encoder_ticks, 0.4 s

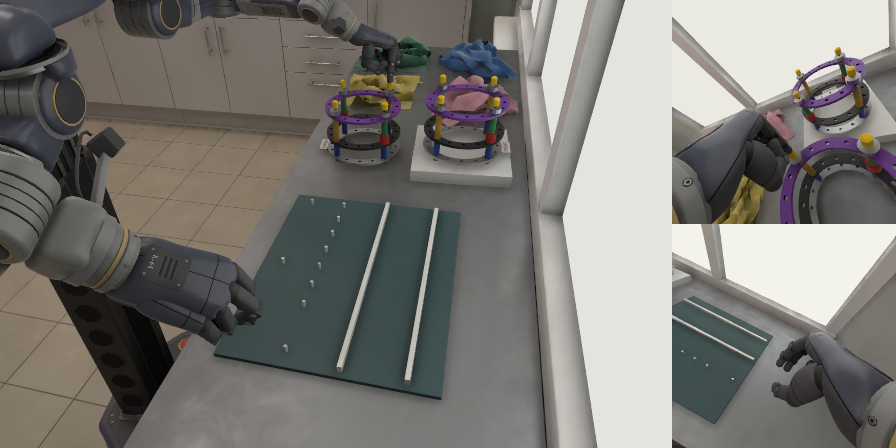R joints 95 63 -48 97 85 -95 3, 376 -454 231, 3 34 -94, 100 -9 0, 24, tips 15 27 125, 24 66 125, 7 67 125, -10 40 66, -22 39 60. L joints 73 81 -89 101 48 -53 53, 562 345 166, 24 -4 -97, -95 -22 -23, 0, tips 21 -44 80, 17 -49 125, 6 -44 74, -10 -40 66, -22 -39 60. Torso joints 653. Base. Camera 548 -823 641, -9 78 -62, 100 8 -4
3132,2762,1501,3157,3013,962,2078,24,15,27,125,24,66,125,7,67,125,-10,40,66,-22,39,60,2884,2968,1039,3199,2592,1440,2645,0,21,-44,80,17,-49,125,6,-44,74,-10,-40,66,-22,-39,60,653,0,0,2048

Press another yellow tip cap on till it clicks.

3133,2762,1502,3158,3014,962,2078,24,15,27,124,24,67,125,6,67,125,-10,40,66,-21,39,60,2881,2989,1040,3199,2623,1428,2643,0,22,-44,80,17,-45,124,6,-44,75,-10,-40,66,-22,-39,60,653,0,0,2048
